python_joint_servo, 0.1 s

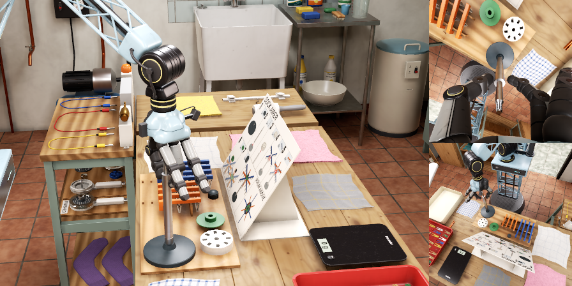R joints -57 32 -73 121 38 55 26, 575 -11 1037, 0 0 -100, 46 -89 0, 29, tips 0 -27 176, 30 121 160, 0 25 178, -30 124 157. Torso joints 492. Camera 499 -1281 1714, 14 90 -42, 99 -15 0
arm.servo_j([-1.002, 0.556, -1.276, 2.118, 0.659, 0.959, 0.449])
arm.gripper.move(0.029)
arm.move_thumb(0.000, -0.027, 0.176)
arm.move_index(0.030, 0.121, 0.160)
arm.move_middle(0.000, 0.025, 0.178)
arm.move_ring(-0.030, 0.124, 0.157)
torso.move(0.492)

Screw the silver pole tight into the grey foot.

arm.servo_j([-0.943, 0.472, -1.168, 2.119, 0.557, 0.905, 0.109])
arm.move_index(0.030, 0.124, 0.157)
arm.move_ring(-0.030, 0.125, 0.157)
